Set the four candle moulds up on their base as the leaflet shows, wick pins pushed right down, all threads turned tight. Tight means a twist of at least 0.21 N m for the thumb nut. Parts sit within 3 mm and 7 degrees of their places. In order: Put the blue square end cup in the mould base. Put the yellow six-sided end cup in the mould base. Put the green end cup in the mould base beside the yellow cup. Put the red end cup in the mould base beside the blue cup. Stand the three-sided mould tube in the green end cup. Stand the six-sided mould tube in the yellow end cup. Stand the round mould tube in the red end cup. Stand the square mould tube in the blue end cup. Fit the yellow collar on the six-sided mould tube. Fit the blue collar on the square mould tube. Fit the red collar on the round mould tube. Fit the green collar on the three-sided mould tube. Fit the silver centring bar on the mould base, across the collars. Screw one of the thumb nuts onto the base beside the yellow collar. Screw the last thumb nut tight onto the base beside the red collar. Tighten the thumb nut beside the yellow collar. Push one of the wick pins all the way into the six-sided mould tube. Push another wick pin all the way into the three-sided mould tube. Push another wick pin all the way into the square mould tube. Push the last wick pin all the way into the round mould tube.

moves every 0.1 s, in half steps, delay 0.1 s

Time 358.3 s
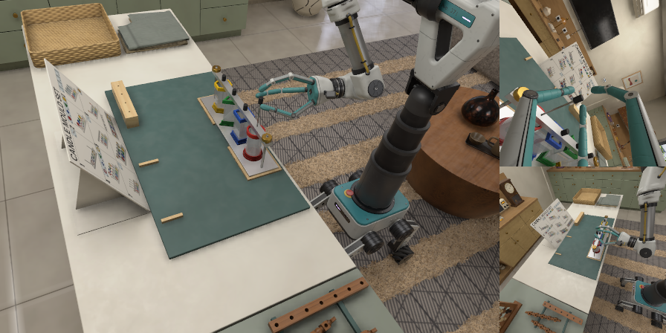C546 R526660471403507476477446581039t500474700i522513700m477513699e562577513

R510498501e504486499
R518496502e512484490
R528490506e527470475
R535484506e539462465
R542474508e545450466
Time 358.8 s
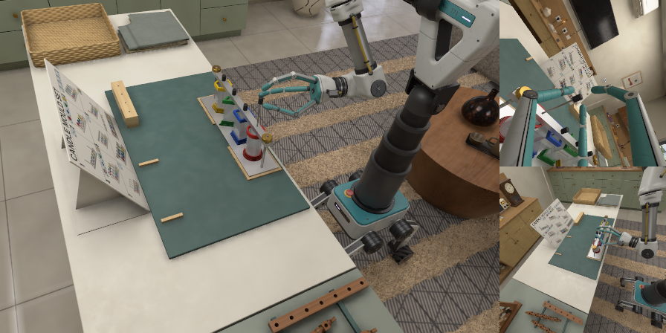C546 R529659471403507476476446581039t500474700i522513700m477513699e563576511

R542466508e539450476
R532472508
hold
hold
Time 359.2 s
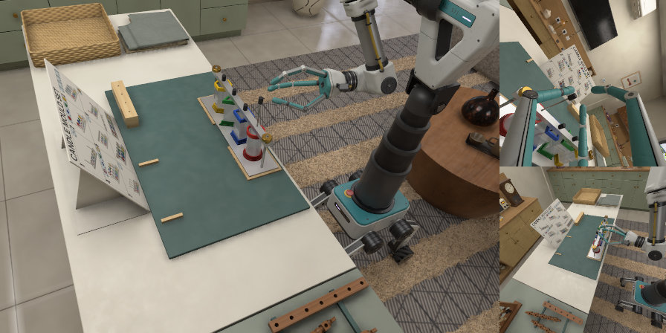C546 R534654472403507476476446581039t500474700i522513700m477513699e569570506

hold
R504500499
hold
hold
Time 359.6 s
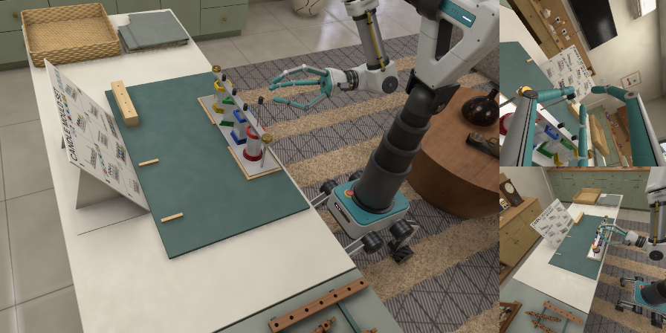C546 R535654473403507476477446581039t500474700i522513700m477513699e570569505

hold
R502496499
R502492499501500497500t500503500i497498500m502499500
R499488498504500488500t500505500i496497500m503498500
R496490498506500477500m503498500
R493490497508500466500t500501499m500499500
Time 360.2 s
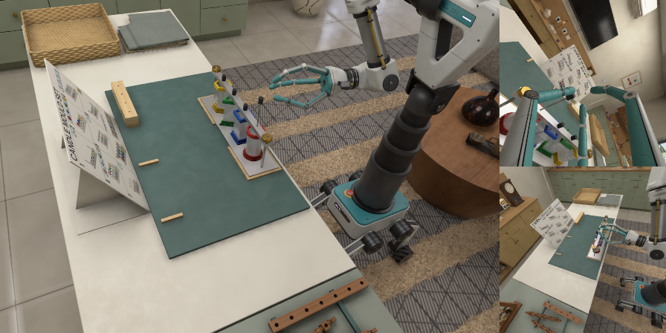C546 R535653473403509476476446580034t500477700i520512700m479513699e570567507

R493492497511500462500t500505499i493496498m506496499
R492492496510500460500t500500501i499500500m502499500
R492492496511500459500t500500501i501501500
R491492497510500460500m499501501
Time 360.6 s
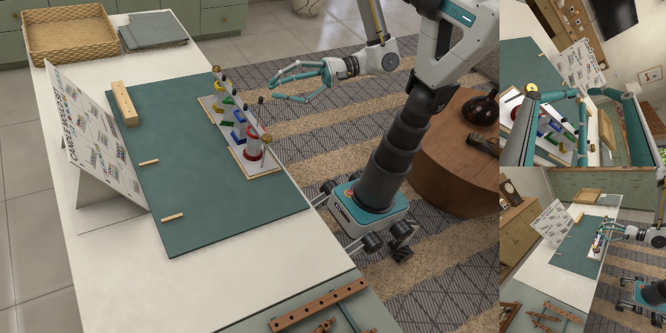C546 R533653473407528478466447578024t500481699i515509699m483509699e568557520

R492492496510498457500
R491492494508498458500
R488490493508498458500
R489492495510500460500
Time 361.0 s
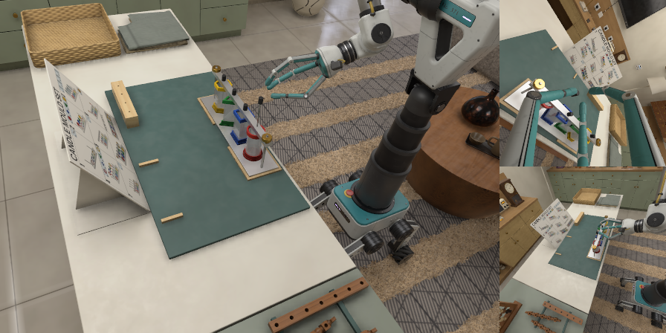C546 R532653472415549480454452575029t500480700i518511699m482510700e567549536

R488492493510500460500
R488492493510500460500e482508586
R488494493508498458500e472528585
R487494494510498457500e470536575
